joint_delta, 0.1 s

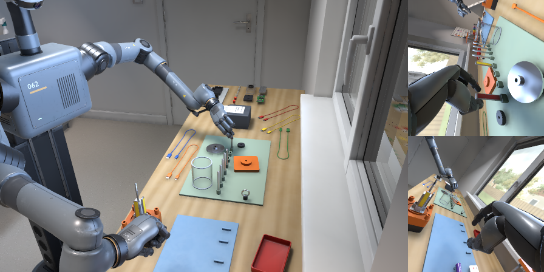R joints 64 35 -29 32 117 -86 -86, 694 -183 178, 4 49 -87, 8 86 50, 18, tips 17 23 123, 26 70 125, 6 44 75, -13 40 67. L joints -25 82 -13 96 13 20 10, 511 500 91, 66 20 -73, -52 82 -25, 8, tips 16 -29 124, 25 -63 125, 6 -44 75, -13 -40 67. Torso joints 678. Base. Camera 1133 -595 797, -50 71 -49, 83 56 -3

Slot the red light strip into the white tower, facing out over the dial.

R500500500499500500500499t500500500i500500500m500500501r500500500 L500501500500500500500493t501495500i499505500m500500500r500500500 B500500500
